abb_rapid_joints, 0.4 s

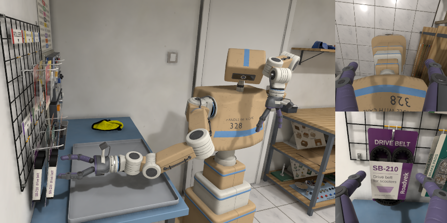R joints 84 25 121 90 -34 -16 10, 159 -891 152, -14 -99 8, -99 14 2, 97, tips 0 -57 146, 0 56 147. L joints 160 -16 -111 81 -50 68 -69, 281 -42 238, 0 0 -100, 0 -100 0, 126, tips 0 75 146, 0 -74 147. Torso joints 384. Base. Camera 917 -932 566, -84 47 -28, 47 88 7
T_ROB_R: MoveAbsJ [83.6,24.9,120.6,90.0,-33.9,-16.2,9.7], vmax, fine, tool0;
T_ROB_R: g_MoveTo 97.0;
T_ROB_R: Set_thumb [0.0,-57.3,146.0];
T_ROB_R: Set_index [0.0,56.4,146.8];
T_ROB_L: MoveAbsJ [159.7,-16.3,-110.7,80.8,-50.2,68.0,-68.9], vmax, fine, tool0;
T_ROB_L: g_MoveTo 126.1;
T_ROB_L: Set_thumb [0.0,74.6,146.0];
T_ROB_L: Set_index [0.0,-74.1,146.5];
Set_torso [384.0];
Set_base [0.0,0.0,0.0];

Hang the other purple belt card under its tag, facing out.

T_ROB_R: MoveAbsJ [90.9,15.4,120.9,109.4,-35.0,-23.6,12.6], vmax, fine, tool0;
T_ROB_R: Set_thumb [0.0,-57.8,146.0];
T_ROB_R: Set_index [0.0,56.3,146.9];
T_ROB_L: MoveAbsJ [159.7,-16.3,-110.6,80.9,-50.3,68.0,-68.9], vmax, fine, tool0;
Set_base [0.1,0.0,0.0];
